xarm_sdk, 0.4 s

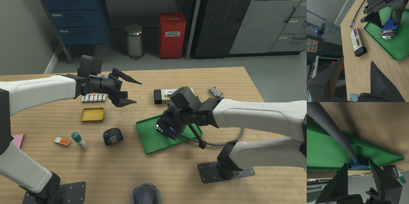R 242 -131 20, 38 47 -80, -79 62 -1, 62. L 357 -10 139, 27 -78 -56, -50 38 -78, 75. Camera -86 -11 639, 61 -9 -79, -15 -99 0
right.set_servo_cartesian([242.0, -130.8, 19.7, -179.2, 37.2, -127.7])
right.set_gripper_position(700)
left.set_servo_cartesian([357.3, -10.1, 139.4, -125.5, -16.7, -149.1])
left.set_gripper_position(850)

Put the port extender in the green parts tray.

right.set_servo_cartesian([241.6, -130.9, 20.7, -179.2, 36.8, -127.7])
right.set_gripper_position(850)
left.set_servo_cartesian([357.3, -10.2, 139.5, -125.5, -16.7, -149.2])
